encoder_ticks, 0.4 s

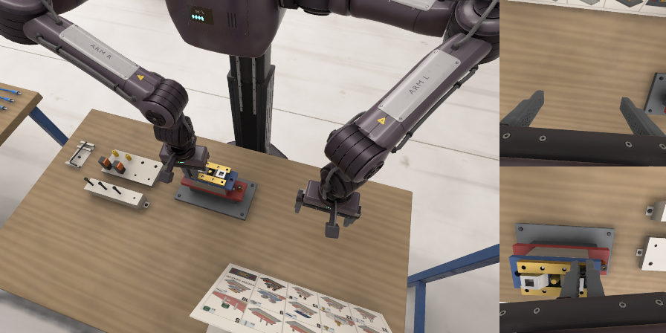R joints 100 9 -118 101 -63 4 -8, 405 -2 149, 0 -1 -100, 15 -99 1, 9. L joints 112 69 -129 108 -70 2 -53, 423 362 172, 0 0 -100, 1 -100 0, 110. Torso joints 872. Base. Camera 709 287 857, -46 -18 -87, -31 95 -3
3184,2151,705,3198,1336,2097,1961,9,3321,2830,575,3275,1257,2066,1445,110,872,0,0,2048

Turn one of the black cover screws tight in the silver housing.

3119,2194,782,3198,1259,2046,2494,0,3323,2832,575,3276,1255,2067,1445,110,871,0,0,2048
